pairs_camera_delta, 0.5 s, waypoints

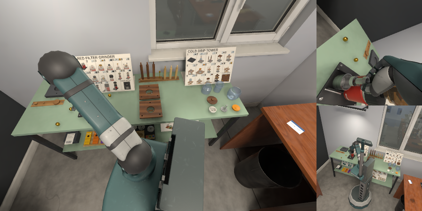R -540 -36 894, 10 23 97, -97 -20 15, 11, tips 15 29 124, 16 64 126, 7 45 63. Base. Head -77 54. Camera 861, 0 -58 -81

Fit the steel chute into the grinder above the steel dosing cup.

position x=+0 y=+7 z=+10 rotation rx=+0.2 ry=+0.3 rz=+0.1 grip=-11 thumb thumb_x=+1 thumb_y=+11 thumb_z=-3 index index_x=+1 index_y=-10 index_z=-3 middle middle_x=+0 middle_y=+0 middle_z=+0 | base forward=+0 left=+0 turn_left=+0.0
